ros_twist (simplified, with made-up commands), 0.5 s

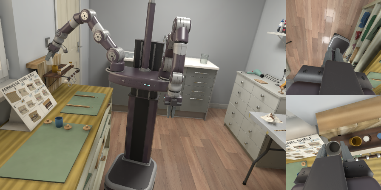R 33 -746 351, 10 -48 -87, -98 -21 0, 45. L 328 260 222, 0 0 -100, 26 -97 -1, 13. Base. Camera 1389 310 739, -91 -19 -37, -24 96 10

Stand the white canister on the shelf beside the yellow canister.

right_twist: {linear: {x: -0.006, y: -0.001, z: 0.000}, angular: {x: 0.00, y: 0.00, z: 0.00}}
right_gripper: {position: 0.043}
left_twist: {linear: {x: -0.005, y: -0.001, z: 0.002}, angular: {x: 0.00, y: 0.00, z: 0.00}}
left_gripper: {position: 0.013}
cmd_vel: {linear: {x: -0.258, y: -0.069}, angular: {z: -0.011}}
